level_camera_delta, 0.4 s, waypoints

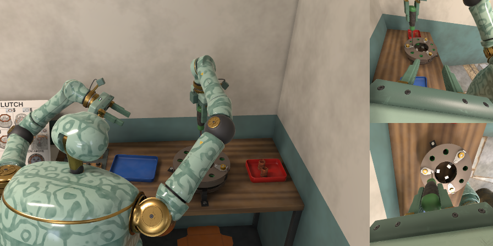R 77 724 1145, 2 100 1, 39 0 -92, 29. L -216 706 1101, 88 42 -23, -26 0 -97, 52. Base. Camera 991, 1 55 84, 100 -2 0

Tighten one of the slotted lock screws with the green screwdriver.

R501502501499604500471 L500500500500500500500 B500500500
